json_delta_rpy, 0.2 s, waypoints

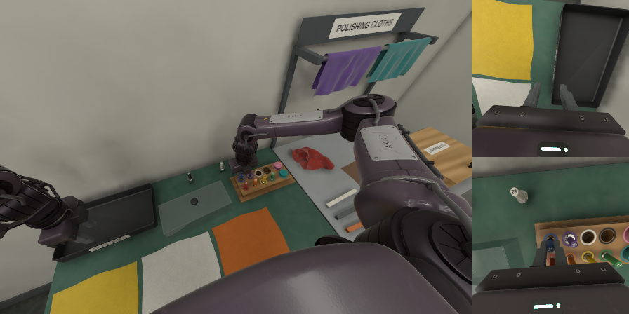R 510 -216 82, 14 0 -99, 0 -100 0, 14. L 434 318 172, 0 0 -100, 100 1 0, 39. Base. Camera 129 -29 686, 61 -25 -75, -38 -92 0

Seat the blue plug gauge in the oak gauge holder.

{"right": {"position": {"x": -0.4, "y": -0.3, "z": -3.9}, "rotation": {"roll": 0.0, "pitch": -0.1, "yaw": 0.0}, "grip": 0.00}, "left": {"position": {"x": 0.0, "y": 0.1, "z": 0.0}}, "base": {"forward": 0.2, "left": 0.2, "turn_left": 0.0}}
